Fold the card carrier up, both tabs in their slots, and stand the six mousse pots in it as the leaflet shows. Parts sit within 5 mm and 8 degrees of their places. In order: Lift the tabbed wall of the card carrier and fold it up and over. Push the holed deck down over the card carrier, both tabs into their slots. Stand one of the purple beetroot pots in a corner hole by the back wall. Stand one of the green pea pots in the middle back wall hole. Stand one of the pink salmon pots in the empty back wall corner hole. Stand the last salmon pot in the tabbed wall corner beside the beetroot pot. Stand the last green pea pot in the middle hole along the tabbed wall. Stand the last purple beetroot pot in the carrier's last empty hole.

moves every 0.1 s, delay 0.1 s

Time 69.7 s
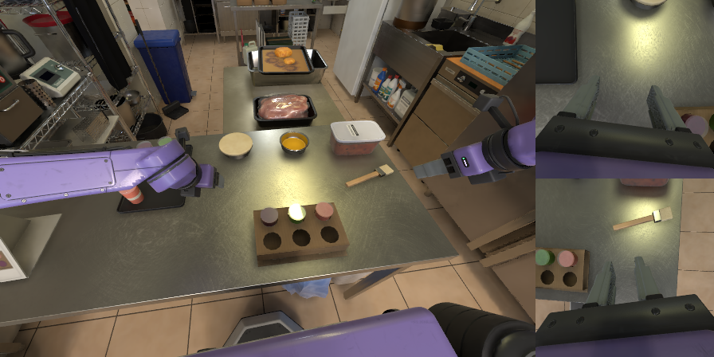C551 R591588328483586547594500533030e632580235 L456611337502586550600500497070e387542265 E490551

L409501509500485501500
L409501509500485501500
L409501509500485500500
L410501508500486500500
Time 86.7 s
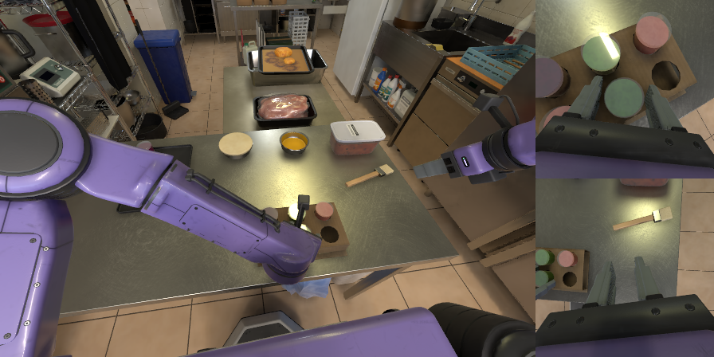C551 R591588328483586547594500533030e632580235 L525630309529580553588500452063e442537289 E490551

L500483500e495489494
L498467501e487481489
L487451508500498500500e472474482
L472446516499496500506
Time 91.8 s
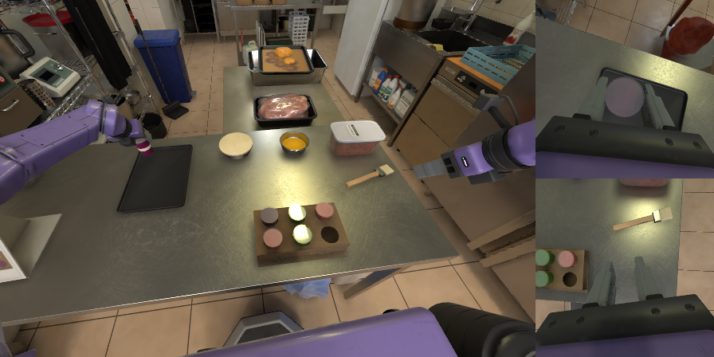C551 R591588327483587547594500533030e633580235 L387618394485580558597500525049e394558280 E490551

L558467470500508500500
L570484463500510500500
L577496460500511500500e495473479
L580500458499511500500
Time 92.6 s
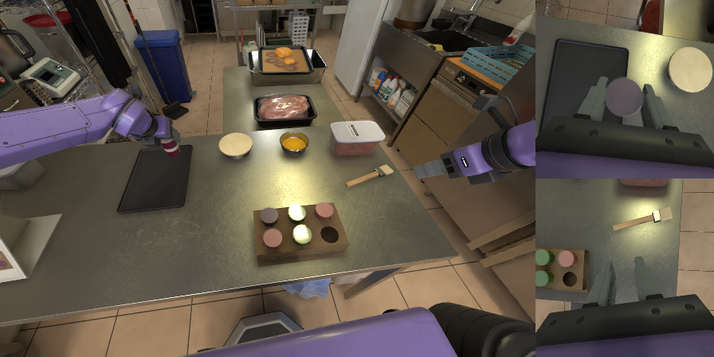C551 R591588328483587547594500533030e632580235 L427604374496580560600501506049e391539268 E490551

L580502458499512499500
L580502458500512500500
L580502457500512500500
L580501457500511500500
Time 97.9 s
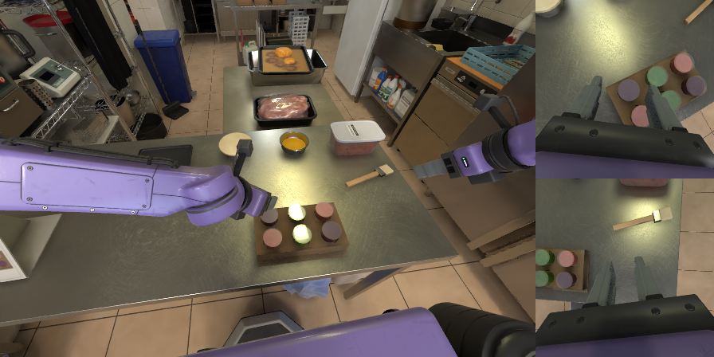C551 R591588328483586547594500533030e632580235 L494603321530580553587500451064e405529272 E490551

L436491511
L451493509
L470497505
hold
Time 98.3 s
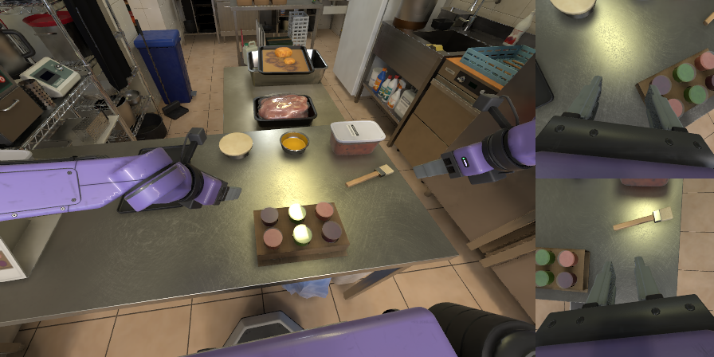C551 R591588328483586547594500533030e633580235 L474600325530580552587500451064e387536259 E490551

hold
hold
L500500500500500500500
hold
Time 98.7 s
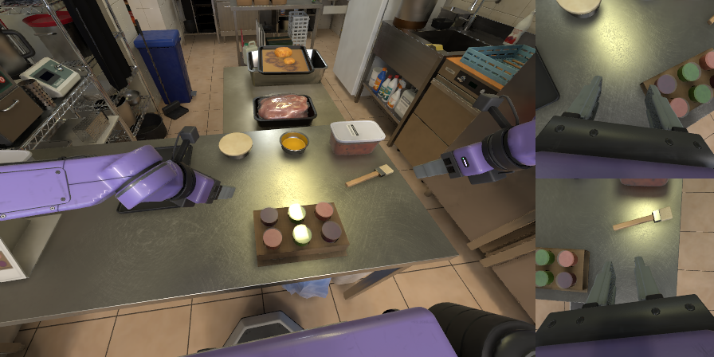C551 R591588328483586547594500533030e632580235 L471600325529580552587500452064e384537256 E490551

hold
hold
hold
hold
hold
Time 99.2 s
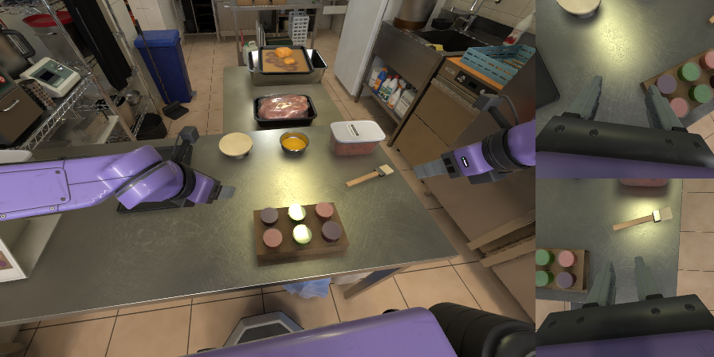C551 R591588328483586547594500533030e632580235 L471600325529580552587500451064e384537256 E490551

hold
hold
hold
hold
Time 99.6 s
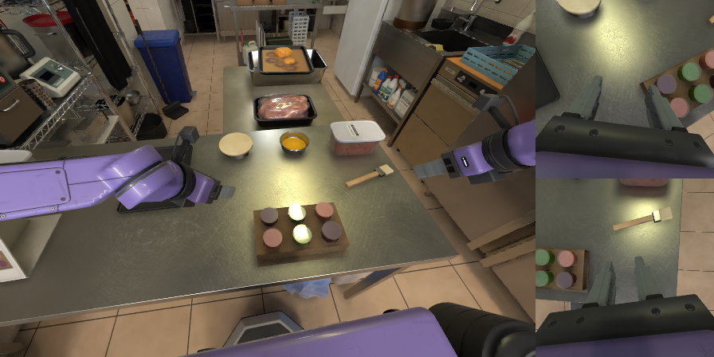C551 R591588328483586547594500533030e632580235 L471600325529580552587500451064e384537256 E490551

done
